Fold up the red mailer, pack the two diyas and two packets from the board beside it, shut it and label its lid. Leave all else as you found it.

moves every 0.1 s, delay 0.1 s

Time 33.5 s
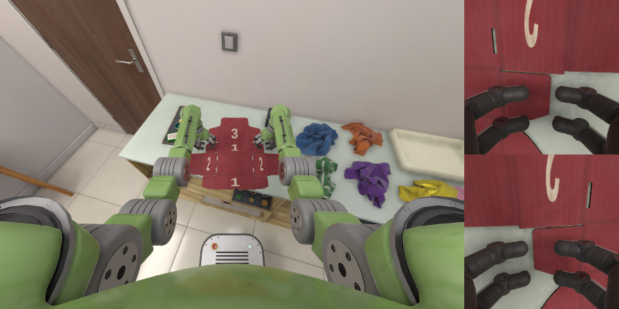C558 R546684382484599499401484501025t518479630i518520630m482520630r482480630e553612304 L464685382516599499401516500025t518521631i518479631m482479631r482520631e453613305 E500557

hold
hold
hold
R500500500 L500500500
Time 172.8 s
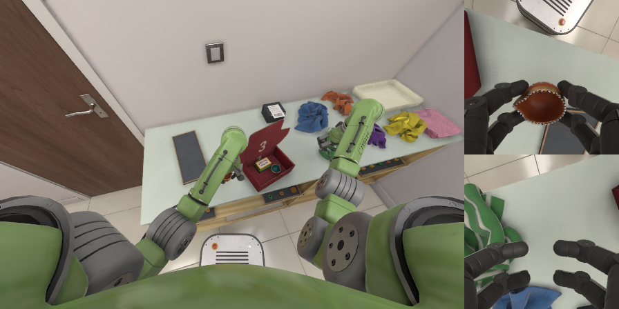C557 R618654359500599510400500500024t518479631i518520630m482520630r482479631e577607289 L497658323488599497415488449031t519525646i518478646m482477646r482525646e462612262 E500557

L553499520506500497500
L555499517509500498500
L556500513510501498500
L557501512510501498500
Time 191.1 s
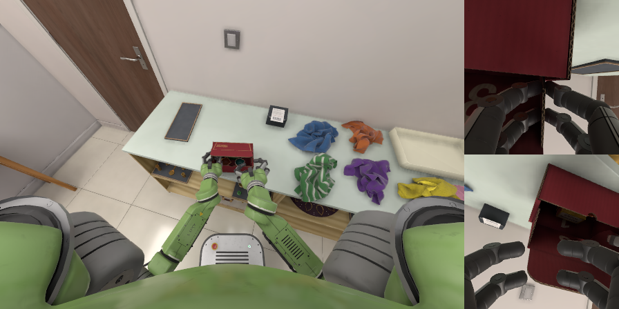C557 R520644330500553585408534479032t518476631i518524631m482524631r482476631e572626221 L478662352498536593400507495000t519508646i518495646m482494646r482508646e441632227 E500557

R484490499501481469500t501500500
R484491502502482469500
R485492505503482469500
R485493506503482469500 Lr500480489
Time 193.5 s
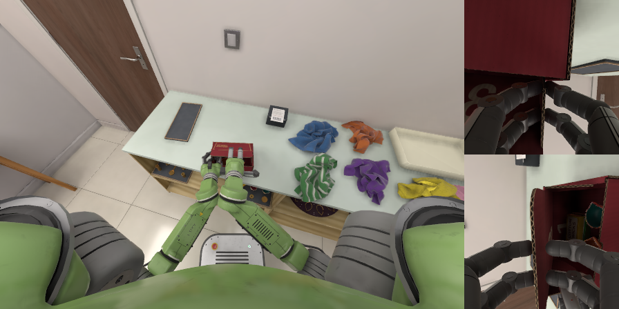C557 R505641341506546589497589454009t519486631i518511631m482511631r482488631e559630238 L478662352498536593400507495000t519508646i518495646m482494646r482508646e441632227 E500557

Rt500504500i500495500m500494500
Rt500504500i500495500 Li500516493
Rt500500499i500499499m500499499r500502499
Rt500503497i500496496m500495495r500507496
Rt500506495i500491494m500490493r500511494
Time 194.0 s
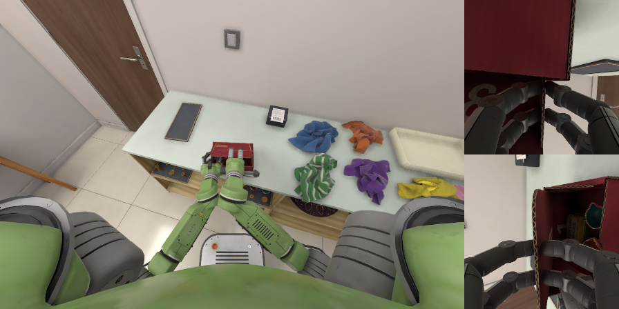C557 R505641341506546589497589454001t519490631i518506631m482506632r482489631e559630237 L478662352498536593400507495000t519508646i518495646m482494646r482508646e441632227 E500557

Rt500508495i500489493m500488492r500512493
Ri500490494
hold
hold
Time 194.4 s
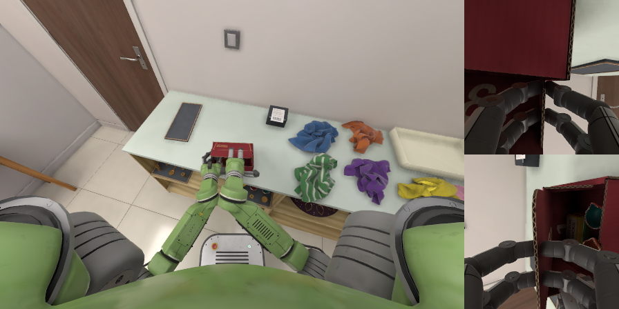C557 R505642341506546589497589454000t519491630i518506630m482506630r482491630e559630237 L478662352498536593400507495000t519508646i518495646m482494646r482508646e441632227 E500557

R500498499
hold
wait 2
L500500499500502500500t500493497i500508497m500510496r500489495
L500499499500503500500t501500500i500501500m500501500r500499500
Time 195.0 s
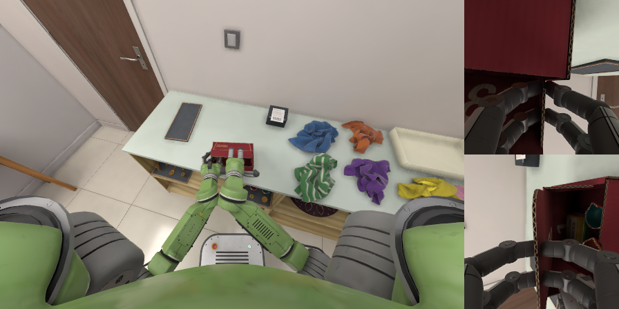C557 R505641341506546589497589454000t519491630i518506630m482506630r482491630e559630237 L478661352499536593400507496000t518508646i518495646m482494646r482508646e441632227 E500557

L499498497500504500500t500501500i500499500m500499500r500501500
L499495495500504501500t500501500i500498500m500499500r500501500
L499491490499503501500t500501499i500498499m500498499r500501499
L498487484498503502500t500502499i500497499m500497499r500502499
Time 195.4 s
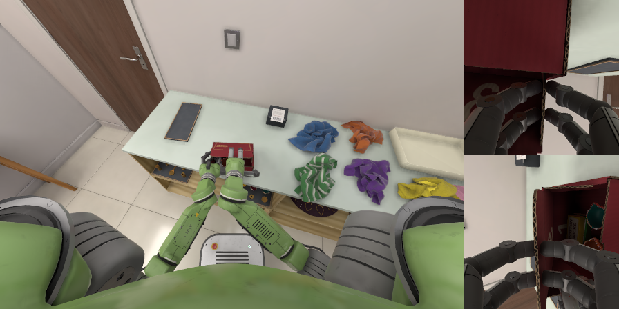C557 R505641341506546589497589454000t519491630i518506630m482506630r482491630e559630237 L478660351503537593400506501002t519511647i518493647m482493647r482510647e441631225 E500557

L496485481497502502500t500509499i500489500m500489499r500509499
L491485482497499502500t500504500i500494501m500495500r500505500
L480488491495493502500t500507500i500491500m500492500r500507500
L468491500493487502500t500509500i500489500m500489500r500509500
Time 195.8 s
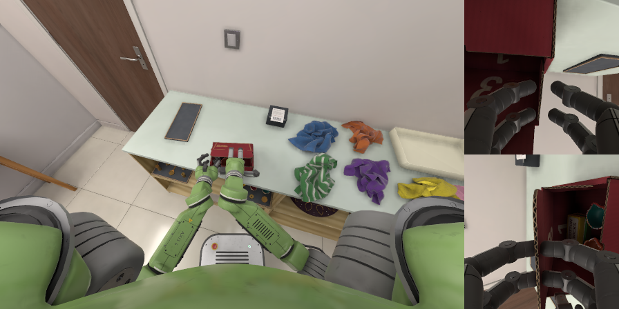C557 R505641341506546589497589454000t519491630i518506630m482506630r482491630e559630238 L475655344503541591400503501016t519517646i518486647m482486646r482516646e437627219 E500557

L459494510491483501500t500514500i500485500m500484500r500514500
L457496517489482500500t500516501i500482501m500482501r500517501
L465496529484487499500t500517500i500482500m500482500r500519500
L477494538478495498500t500518500i500481500m500482500r500519500
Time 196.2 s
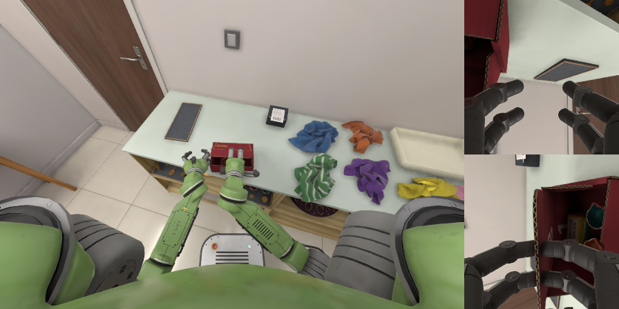C557 R505641341506546589497589454000t519491630i518506630m482506630r482491630e559630238 L458653349483554583402501479049t519534647i518469647m482468647r482532647e443626223 E500557

L490492547474502496500t500512500m500486500
L499492551473507495500t500506500
L509493549473509494500
L519496543473510493500i500498500
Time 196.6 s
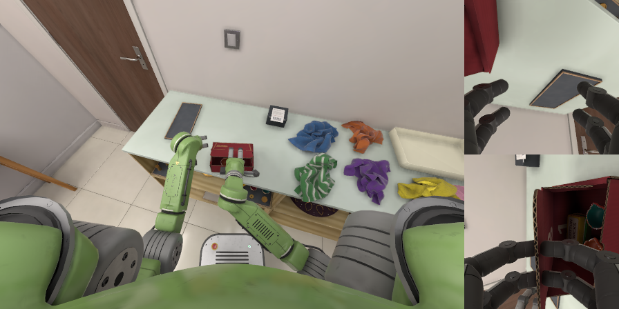C557 R505641340506546589497589454000t519491630i518506630m482506630r482491630e559630237 L455651368489580559401499483079t519548646i518453647m482453647r482547646e452622252 E500557

L532500537474511493500
L542504532476512493500
L547507527478512493500
L548508524480511494500
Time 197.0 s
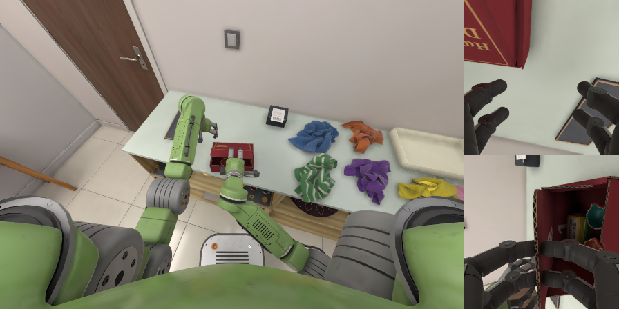C557 R505641340506546589497589454000t519491630i518506630m482506630r482491630e559630237 L469653382504596528400505498080t519548646i518452647m482452647r482548646e456608285 E500557

L549511519483508495500
L550516514487505497500
L547522507492503498500
L540526503496501499500
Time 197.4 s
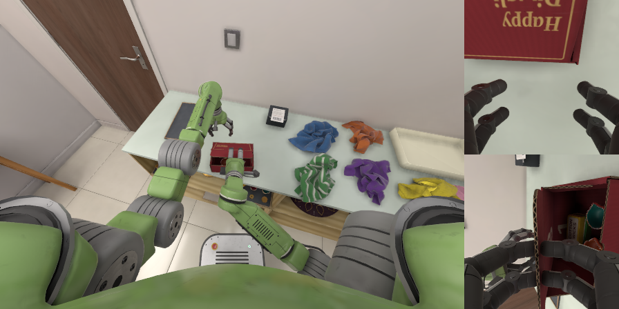C557 R505641340506546589497589454000t519491630i518506630m482506630r482491630e559630237 L489658388512599504401511507080t519548646i518452647m482452647r482548646e464594308 E500557

L529529499
L518530497500500500500
L508521497
L502509498
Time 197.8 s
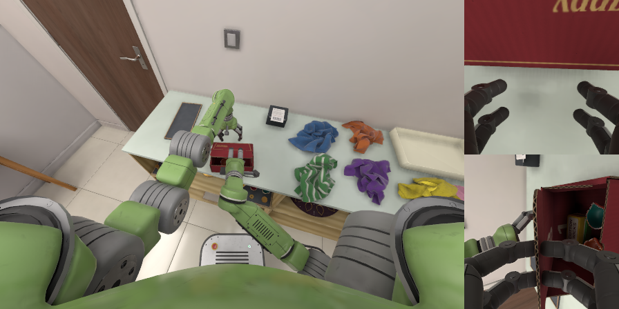C557 R505641340506546589497589454000t519491630i518506630m482506630r482491630e559630237 L500670388512599500401512507080t519548646i518452647m482452647r482548646e471592314 E500557

L500501499
hold
hold
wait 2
L499498498
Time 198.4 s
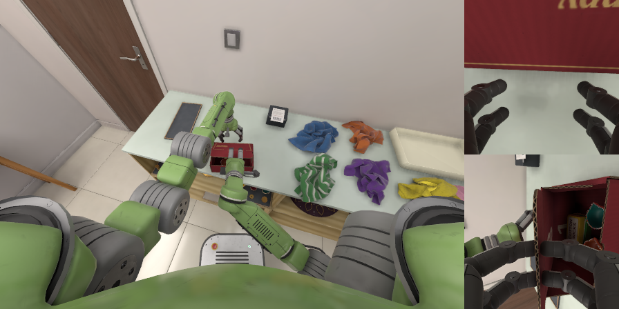C557 R505641340506546589497589454000t519491630i518506630m482506630r482491630e559630237 L500671388512599501401512507080t519548646i518452647m482452647r482548646e471594314 E500557

hold
hold
hold
R499501498508500499500 L499500495
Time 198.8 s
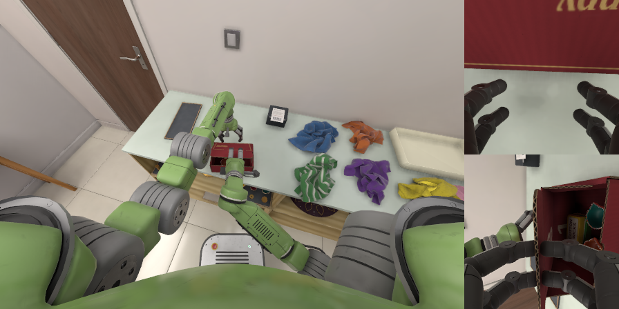C557 R505641340506546589497589454000t519491630i518506630m482506630r482491630e559630237 L500670388512599501401512507080t519548646i518452647m482452647r482548646e471594314 E500557

R499504497516500499500t499505497i500492496m500489493r500509495 L498500491
R499507496520500499500m500490494 L498500489
R499509496521500499500i500493496r500508496 L498499490
R499511498521500499500t500505497m500491494 L498499493
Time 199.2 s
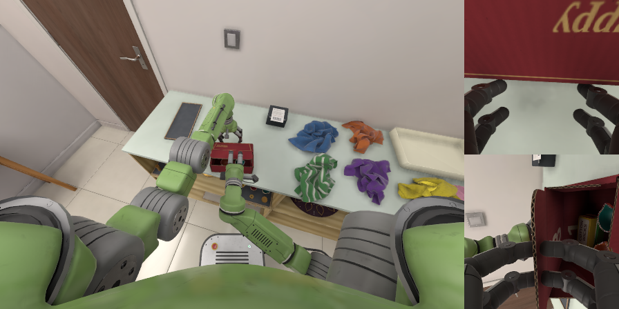C557 R505642340507527596498596473000t518490630i518506630m482506630r482490630e563632235 L499670385512599501401512507080t519548646i518452647m482452647r482548646e471596311 E500557

R499514501521500499500i500494497
R499515505519500499500i500495498
R499515509517499499500m500493497 L500501497499500500500
R500513513513499499500r500508497 Li500500499
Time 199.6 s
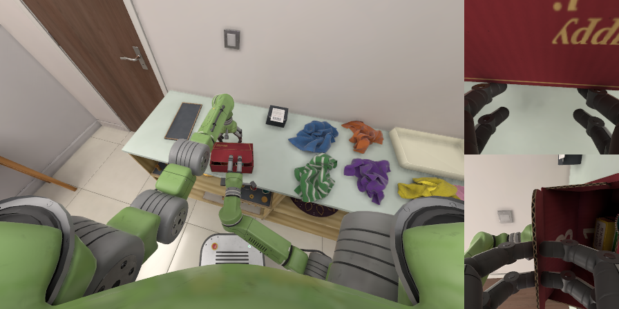C557 R505646340507500600500600500000t518490629i518505629m482505629r482490629e564636235 L499670385512599502401512506080t518548646i518452647m482452647r482548646e470597310 E500557

R500512513508500499500t500503499i500497499m500495498r500506498
R500512511502500500500t500501499i500498499m500498498r500503499
R500510508496500500500t500500499i500499499m500499499r500501500 L499500497
R500508504492500500500t500499500i500499498m500499498r500500499 Lt500499501i500499500
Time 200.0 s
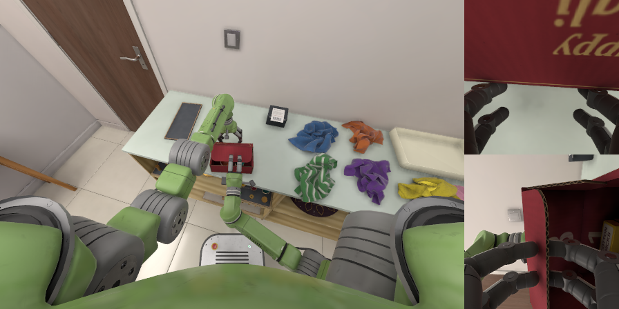C557 R505651344506491599500600509002t518489629i518508631m482508631r482489630e561638236 L499670384512599501401512506080t518549646i518453646m482452647r482548646e470597310 E500557

R500506501490500500500r500501500
R500507499488500501500i500498497m500499497r500501500 Li500499500
R500506498487500501500t500497501i500500497m500500497r500498501
R500505498486500501500t500491503i500508497m500509497r500492502
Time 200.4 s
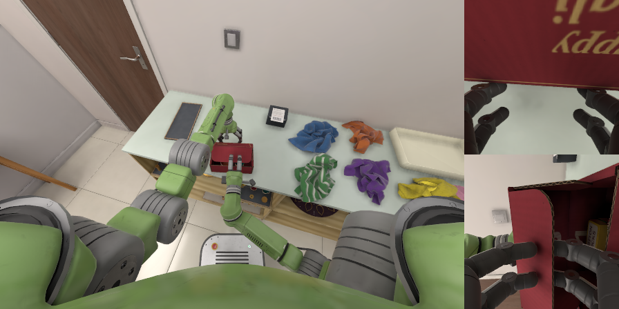C557 R505653345507505600499600495006t518488628i518510632m482510632r482488628e561637236 L499670384512599501401512506080t518548647i518452646m482452647r482548646e470597310 E500557

R500505498485500500500t500494502i500505497m500505497r500495502
R500505498483500501500t500489503i500510498m500510498r500490502 Lt501499499
R500504498482500501500t500493502i500505500m500505500r500493502
R500503497480500501500t501489502i500508502m500507502r500489502
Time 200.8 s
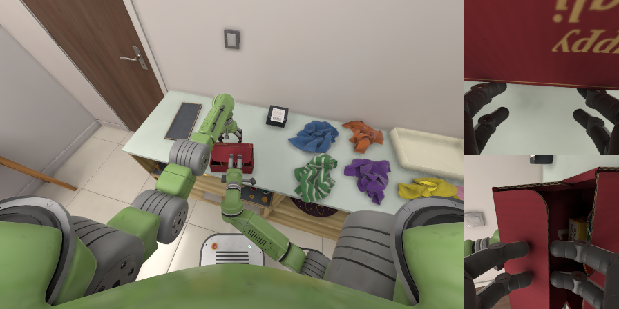C557 R505656344506526596498597474024t518479631i518518629m482518629r482480630e561635235 L499670384512599501401512506080t518548647i518452646m482452647r482548646e470597310 E500557

R499503497477500501500t501494501i500503502m500503502r500493502
R499502497474500502500t501491500i500506501m500506501r500490501
R499501497473500502500t500492499r500496500
R499500498482500501500t499500499i500503500m500503500r500501500
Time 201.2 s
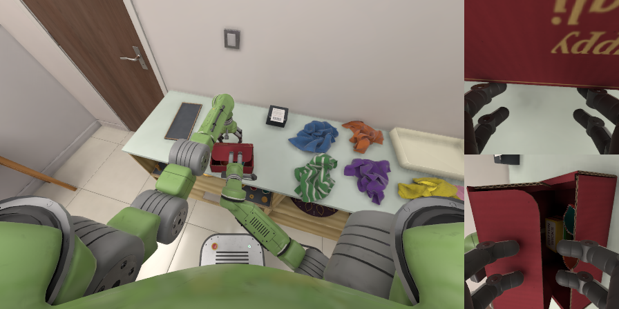C557 R505658342505555583496584445039t519469631i518524631m482524631r482471631e558632237 L499670384512599501401512506080t519548646i518452646m482452647r482548646e470597310 E500557

R499500499492499500500t499504500r500504500
Lt499500500
Rt500503500
Rt500502500i500499500m500499500 Lt499500501
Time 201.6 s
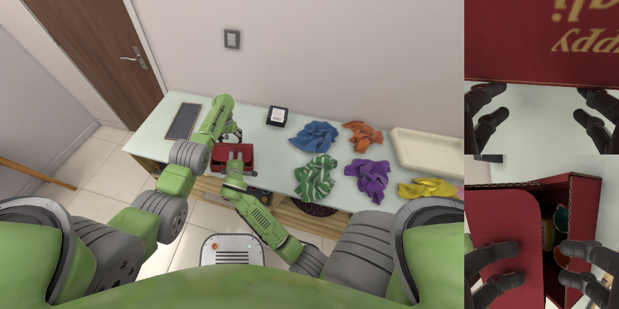C557 R505658342505564577496577436039t518471630i518526631m482526630r482474630e555630239 L499670384512599501401512506080t518548646i518452646m482452647r482548646e470597310 E500557

Rt500504499i500496498m500496498r500503499
R500501500500500500500t500507498i500491496m500491496r500508497
R500502503502500500500t500510497i500485494m500485494r500514495 Li500500501
R500503505503500500500t500513495i500481491m500481491r500519491 Lt501500500
R500504506503500499500t500511496i500484493m500484493r500516493
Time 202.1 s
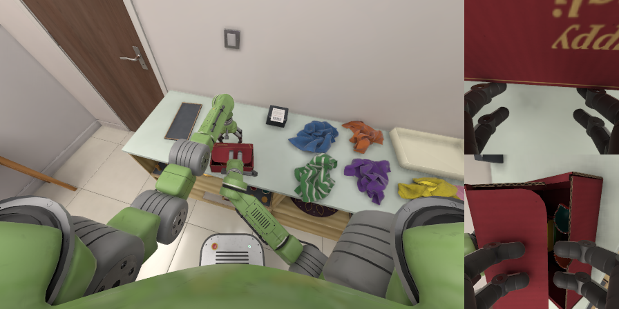C557 R505658342505563578496578437023t518478628i518518627m482517627r482481627e555630239 L499670384512599501401512506080t518548647i518452647m482452647r482548646e470597310 E500557

R500504507504500499500t500509498i500489496m500489496r500511496
R500503508505500500500t500495506i500512509m500511508r500490508
R500503510506500500500t500495507i500512510m500509508r500492508 Lt500500499i500499499
R500502512507500500500t500497504i500508506m500506505r500495505
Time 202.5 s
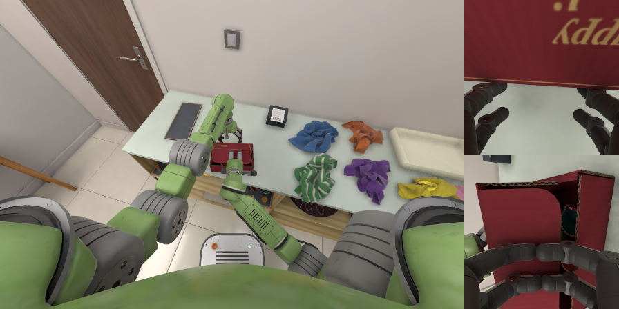C557 R505658345505558582496582442001t518488626i518505623m482507624r482492624e555631240 L499670384512599501401512506080t518548647i518452647m482452647r482548646e470597310 E500557

R500501513508500499500t500501501m500500501
R501501514509500499500m500499500r500501501
R500499511508500499500t500500501i500501501m500501501r500499502
R500496500503500500500i500502501m500502501
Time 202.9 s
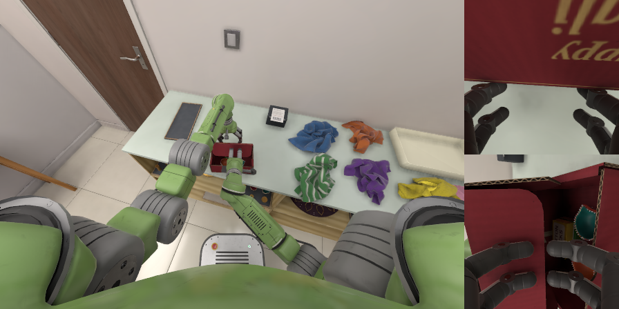C557 R505658350506548588497588453012t518485629i518513629m482513629r482486629e555633240 L499670384512599501401512506080t518548646i518452647m482452647r482548646e470597310 E500557

R499494490498500500500
R499494485496500500500
R499495486497500500500t500500501r500498501 L500496499501500501500t501501501
L502488500503500504500e504501498
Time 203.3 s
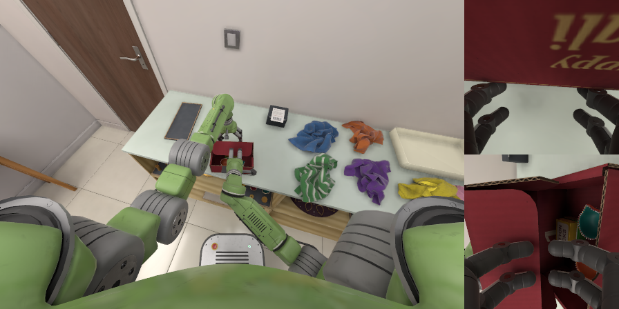C557 R505656348506547588497588453014t518485630i518515630m482515630r482486630e556632238 L499670384512599501401512506080t518548646i518452647m482452647r482548646e470597310 E500557

Rr500499501 L504477499504500506500e507502494
R500500499 L505468494504500507500e508501489
Re500499500 L506463487504500506500t499499500i500501500e507497484
L507463479503500505500
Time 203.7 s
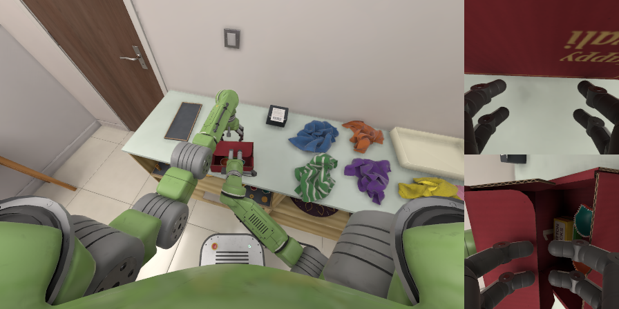C557 R505655346506548587497588452014t518485631i518515630m482515630r482485631e557632238 L500662383505600506400505507081t519549647i518451646m482452647r482548646e472597307 E500557

L507471477502500503500
L503484485
hold
Rr500501500
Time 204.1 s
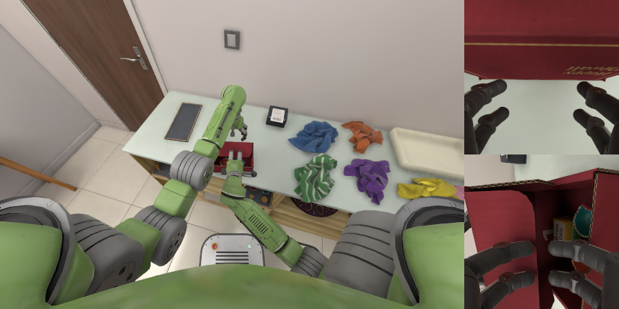C557 R505656347506548587497588452014t518485631i518515630m482515630r482484631e557633239 L502651377500600510400500507080t518548647i518452646m482452647r482548646e473597300 E500557

hold
hold
Rt500500499
L500499498
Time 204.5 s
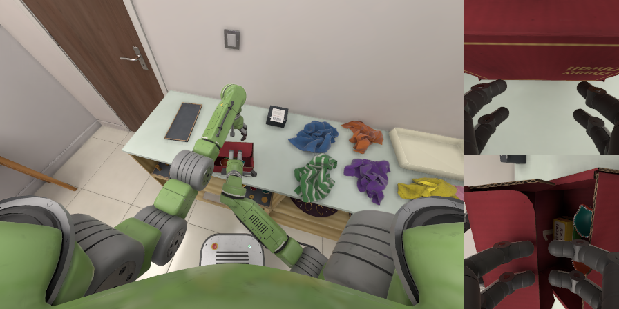C557 R505656346506548587497588452014t518485631i518515630m482515630r482485631e557633238 L502652376500600509400500507080t518548647i518452646m482452647r482548646e473597299 E500557

R499501498499500500500 L500501495498500500500
R500503498 L501503492496500500500
R500504498499500500500t500500501 L500504491496500500500
R500505498 L500505491497500500500
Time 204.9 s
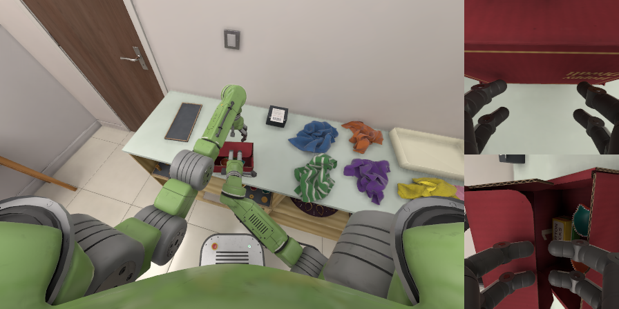C557 R505657346506549587496587451014t518485630i518515630m482515630r482485631e557633238 L503652375500600506400500507080t518548647i518452646m482452647r482548646e473596300 E500557

R500507497499500500500 L499506490
R500509496 L499506490
R500511496 L499505491
R500512496r500498500 L499505492
